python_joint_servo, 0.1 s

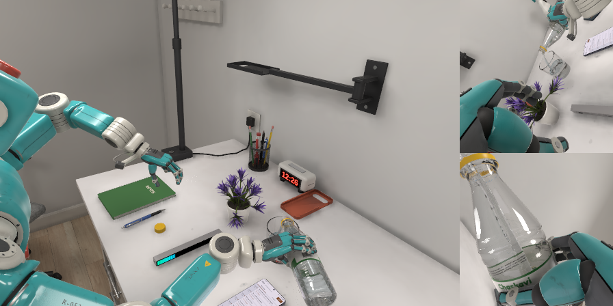R joints 55 34 -37 71 -31 -46 65, 552 -284 874, 64 -47 -61, 63 -13 77, 50, tips 15 0 83, 12 61 84, 2 59 83, -9 58 80, -18 57 72. L joints 123 44 -109 113 75 -37 42, 404 33 932, 18 -18 -97, -74 62 -25, 45, tips 10 -3 82, 15 -58 83, 4 -58 83, -7 -27 43, -14 -25 39. Torso joints 252. Camera 165 -572 1334, 51 73 -45, 83 -56 2
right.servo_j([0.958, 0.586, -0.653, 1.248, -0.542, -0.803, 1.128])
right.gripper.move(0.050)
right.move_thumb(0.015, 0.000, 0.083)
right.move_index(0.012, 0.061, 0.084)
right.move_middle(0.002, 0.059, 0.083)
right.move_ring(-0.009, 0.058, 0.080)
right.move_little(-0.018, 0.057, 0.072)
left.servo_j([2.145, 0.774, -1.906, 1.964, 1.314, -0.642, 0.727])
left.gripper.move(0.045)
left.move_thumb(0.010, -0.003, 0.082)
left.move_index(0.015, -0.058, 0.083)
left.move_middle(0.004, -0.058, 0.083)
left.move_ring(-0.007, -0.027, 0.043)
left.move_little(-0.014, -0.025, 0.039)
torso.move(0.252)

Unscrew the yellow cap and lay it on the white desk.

right.servo_j([0.968, 0.587, -0.655, 1.257, -0.522, -0.821, 1.101])
right.gripper.move(0.035)
right.move_thumb(0.012, 0.039, 0.076)
right.move_index(0.013, 0.044, 0.084)
right.move_middle(0.003, 0.047, 0.081)
right.move_ring(-0.008, 0.054, 0.080)
